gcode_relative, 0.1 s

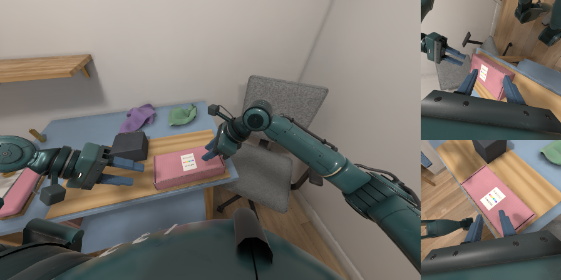R 415 90 146, 1 60 -80, 100 0 1, 35. L 275 261 174, 36 -65 -67, -31 59 -74, 56. Base. Camera 109 16 513, 70 15 -70, 20 -98 0

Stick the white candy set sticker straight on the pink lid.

T1 G91 G1 X-6.0 Y-19.5 Z6.4 A0.0 B0.0 C0.0 S69.9
T2 G91 G1 X0.0 Y0.0 Z0.0 A0.0 B0.0 C0.0 S70.3
